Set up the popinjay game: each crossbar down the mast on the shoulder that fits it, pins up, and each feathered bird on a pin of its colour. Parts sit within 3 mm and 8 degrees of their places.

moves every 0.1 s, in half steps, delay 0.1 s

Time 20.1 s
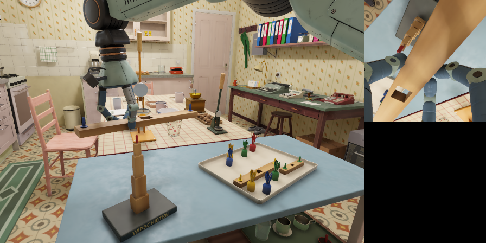C517 R466541379510599500435506576032t500465646i511515641m489515641e531472330

R489504450502500497500
R487508446i494479492m507481491
R487522452501500496500
R491540463
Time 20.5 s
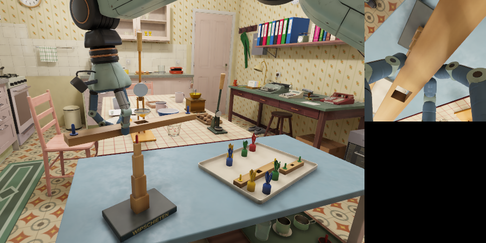C517 R464542369512599502435506576032t500465646i511515641m489515641e531468326

R495562481
R498578493
R500586500
R500584500
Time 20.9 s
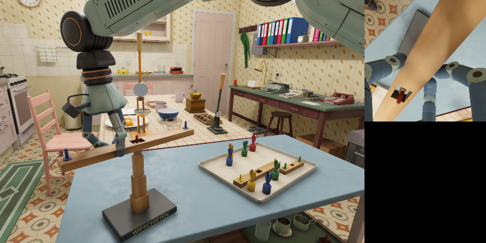C517 R462555364513599502436507576032t500465646i511515641m489515641e529470325

R500566500i495479492m506480491
R502546501
R502524501
hold
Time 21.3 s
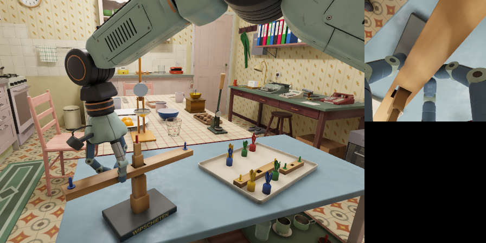C517 R462570364513599501435507576032t500464646i511515641m489514641e526476326

hold
Ri496479493m506481492
hold
R498500499504498501500
R498504499
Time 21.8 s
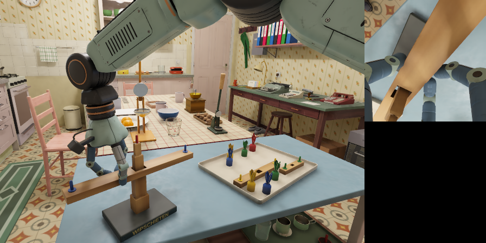C517 R462571364513599501435507576032t500464646i511514641m489514641e526476326

R498504499504498501500
R500506500
R500508500t500529488i497479493m505480492
R500510500
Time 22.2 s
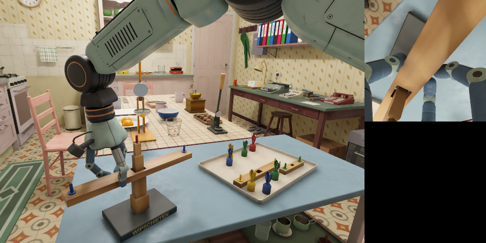C517 R462572364512599504434504575032t500464646i511514641m489514641e526475326

R500506500
hold
hold
R500512500
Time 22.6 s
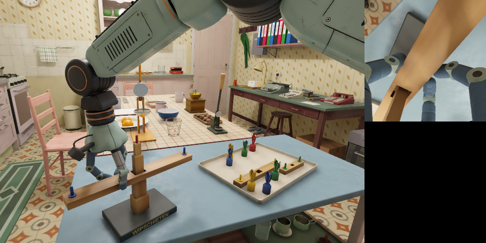C517 R462574364512599504434504575032t500464646i511514641m489514641e526476326

R502524501498500499500
R502530501497500500500m504480492
R502530501
R502532501499500502500
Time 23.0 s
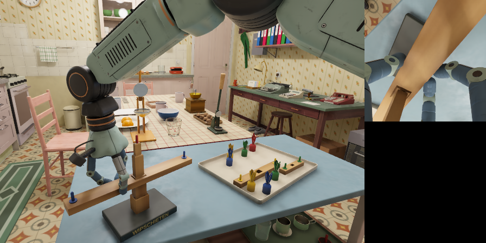C517 R462578364512599503434505575032t500464646i511514641m489514641e525478327

R502530501i498479493m503480492
R502528501
R502524501499500502500t500523492i496486495m504487494
R502512501t500508498i499496499m501496499
